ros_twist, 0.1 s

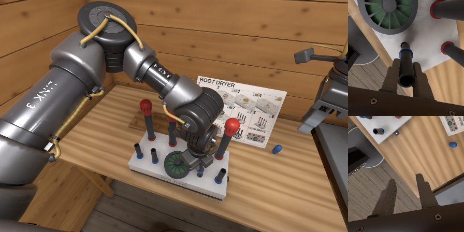R 409 -270 423, 0 -1 -100, 84 -54 0, 34. L 387 -47 187, 10 -14 -99, 66 -73 17, 21. Base. Camera 130 11 696, 68 10 -73, 14 -99 0

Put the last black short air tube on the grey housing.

right_twist: {linear: {x: 0.000, y: 0.000, z: 0.000}, angular: {x: 0.00, y: 0.00, z: 0.00}}
right_gripper: {position: 0.034}
left_twist: {linear: {x: 0.000, y: 0.004, z: -0.013}, angular: {x: 0.00, y: 0.00, z: 0.00}}
left_gripper: {position: 0.000}
cmd_vel: {linear: {x: 0.000, y: 0.000}, angular: {z: 0.00}}
